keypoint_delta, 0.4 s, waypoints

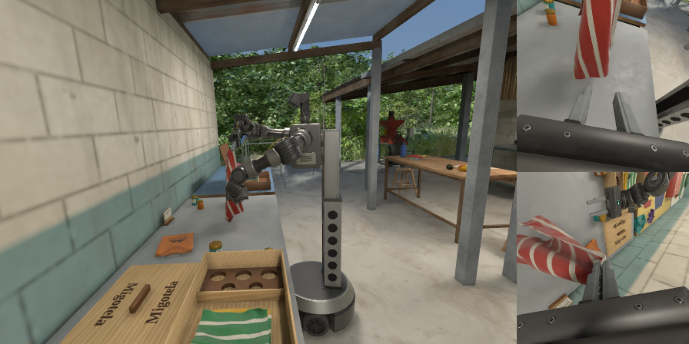R -166 147 1499, -18 65 -74, 8 -74 -67, 2. L -131 392 1267, -5 53 84, 100 0 6, 34. Base. Camera 602, -1 19 98, 100 5 0

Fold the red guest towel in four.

R500521505501500498501507504 L500503504500501500500501500 B500500500
